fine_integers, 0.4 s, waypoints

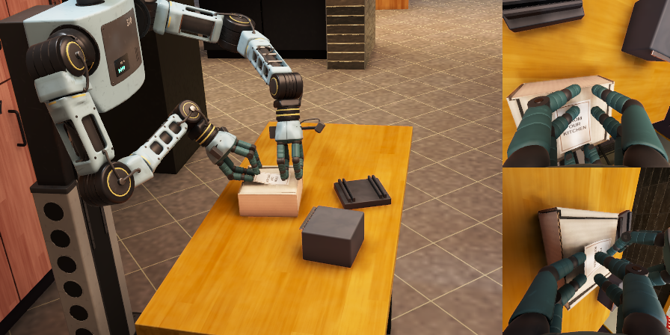R 402 17 86, 71 4 -71, 70 4 71, 11, tips 18 -8 132, 19 19 131, -19 19 131, -19 -7 131. L 508 8 88, 7 -37 -93, 2 -93 37, 14, tips 18 15 131, 19 -15 131, -19 -17 132, -19 15 131. Base. Camera 748 -1365 791, -22 87 -44, 98 20 -8
40227,1670,8608,17111,18198,7573,1055,1784,-754,13223,1857,1921,13123,-1857,1936,13123,-1857,-698,13130,50825,849,8804,27567,435,953,1419,1838,1509,13076,1857,-1530,13102,-1857,-1725,13186,-1857,1488,13108,0,0,0

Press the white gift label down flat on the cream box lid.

40072,1853,9775,17333,18478,7176,1076,1789,-762,13222,1857,1938,13160,-1857,1914,13145,-1857,-629,13101,50856,942,8559,27526,286,1124,1436,1839,1543,13093,1857,-1549,13157,-1857,-2608,13400,-1857,1522,13119,42,22,1
